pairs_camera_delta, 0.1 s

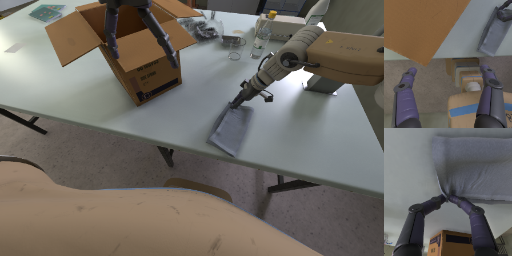R 183 -107 606, -30 32 90, -49 76 -43, 2, tips 0 -10 144, 0 8 144. L -113 -163 317, 0 50 87, 97 21 -12, 126, tips 0 75 146, 0 -74 147. Head 14 60. Camera 1256, 0 -50 -87

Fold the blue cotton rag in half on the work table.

R: position x=-2 y=-2 z=-4 grip=-2 thumb thumb_x=+0 thumb_y=+8 thumb_z=-3 index index_x=+0 index_y=-11 index_z=-5 | L: position x=+0 y=+0 z=+0
